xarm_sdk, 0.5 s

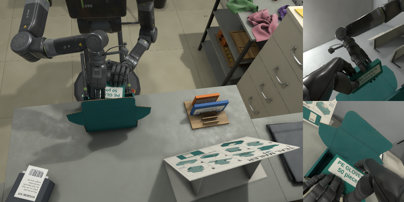R 513 -6 954, -10 2 -100, 98 -18 -10, 84, tips 15 -2 125, 21 96 126, 4 97 125, -12 98 122, -28 94 108. L 485 42 954, 94 -33 -7, -4 11 -99, 11, tips 16 -32 125, 21 -59 126, 4 -58 126, -12 -56 122, -27 -55 109. Base. Camera 1074 31 1800, -49 16 -86, 16 98 9
right.set_servo_cartesian([512.9, -5.8, 953.6, -174.3, 0.0, 79.3])
right.set_gripper_position(741)
right.move_thumb(14.8, -1.9, 124.7)
right.move_index(20.9, 96.5, 125.7)
right.move_middle(3.7, 97.1, 125.0)
right.move_ring(-12.5, 97.9, 121.6)
right.move_little(-27.6, 93.6, 107.6)
left.set_servo_cartesian([485.3, 41.9, 954.0, -94.2, 5.5, -109.7])
left.set_gripper_position(100)
left.move_thumb(15.5, -32.4, 124.6)
left.move_index(21.3, -59.3, 125.5)
left.move_middle(4.4, -58.1, 125.9)
left.move_ring(-12.3, -56.3, 121.9)
left.move_little(-26.7, -55.0, 108.8)
base.move(0.0, 0.0, 0.0)

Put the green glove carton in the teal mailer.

right.set_servo_cartesian([512.8, -5.9, 953.9, -174.3, 0.1, 79.3])
right.set_gripper_position(609)
right.move_thumb(15.3, 22.1, 125.2)
right.move_index(20.8, 83.8, 127.2)
right.move_middle(3.8, 89.5, 124.9)
right.move_ring(-12.2, 94.9, 122.5)
right.move_little(-27.7, 93.6, 107.9)
left.set_servo_cartesian([485.1, 41.8, 953.9, -94.2, 5.5, -109.8])
left.set_gripper_position(254)
left.move_thumb(14.6, -21.8, 124.8)
left.move_index(21.2, -69.2, 125.6)
left.move_middle(4.4, -69.8, 125.9)
left.move_ring(-12.3, -69.2, 121.8)
left.move_little(-27.6, -68.8, 108.8)
base.move(-0.1, 0.0, 0.0)
